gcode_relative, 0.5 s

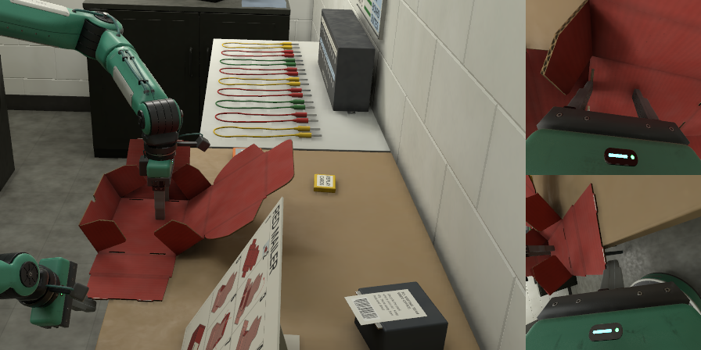R 476 -204 -15, 43 58 -69, -3 -76 -65, 0. L 577 127 15, 0 0 -100, 0 -100 0, 75. Base. Camera 736 -1268 773, 4 90 -44, 100 -3 4

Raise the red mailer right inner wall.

T1 G91 G1 X19.3 Y20.0 Z78.4
T2 G91 G1 X0.0 Y0.0 Z0.0 A0.0 B0.0 C0.0 S75.2
